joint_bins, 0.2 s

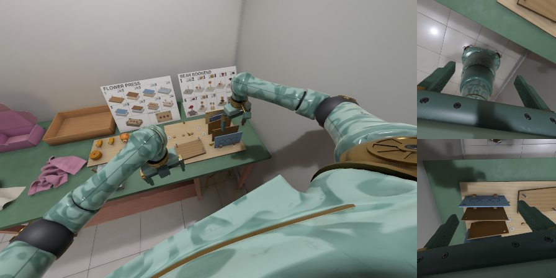R joints 51 56 -57 95 103 -108 67, 442 -358 1068, 0 0 -100, 0 100 0, 110. L joints 46 10 -66 102 101 -140 129, 347 3 1057, 0 0 -100, 0 -100 0, 110. Torso joints 523. Base. Camera 86 -35 1553, 54 -28 -79, -46 -89 0

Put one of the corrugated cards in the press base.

128 129 128 129 128 128 128 255 128 128 128 129 128 128 129 255 128 135 132 126
